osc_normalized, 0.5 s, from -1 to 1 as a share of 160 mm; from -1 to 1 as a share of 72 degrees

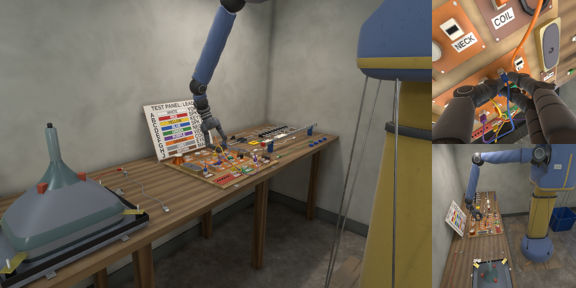R 83 -876 785, -22 35 -91, -88 35 34, 0, tips 0 -10 175, 15 14 179, -15 0 174. Base. Camera 960 194 1232, -59 -75 -29, -78 62 0

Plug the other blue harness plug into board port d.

[0.000, 0.015, -0.031, 0.000, 0.000, 0.000, 1.00, 0.000, 0.000, 0.000, 0.000, 0.000, 0.000, 0.000, 0.000, 0.000, 0.000, 0.000, 0.000]
